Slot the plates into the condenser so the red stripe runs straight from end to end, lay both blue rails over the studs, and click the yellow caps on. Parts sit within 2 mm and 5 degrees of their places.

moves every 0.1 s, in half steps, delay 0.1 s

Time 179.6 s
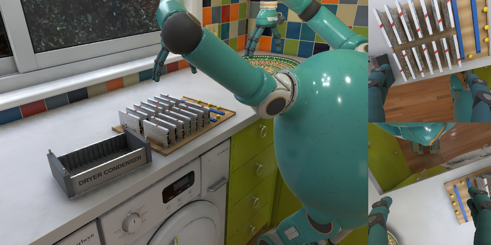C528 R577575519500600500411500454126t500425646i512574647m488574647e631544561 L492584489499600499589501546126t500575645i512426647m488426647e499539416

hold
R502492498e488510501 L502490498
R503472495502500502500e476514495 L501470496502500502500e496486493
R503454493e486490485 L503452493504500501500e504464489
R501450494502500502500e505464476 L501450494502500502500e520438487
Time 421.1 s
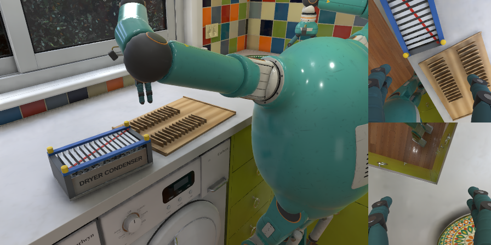C528 R633593564500600500411500545126t500425646i512574647m488574647e702549542 L466586454500600500472500596126t500575645i512426647m488426646e482545384

done
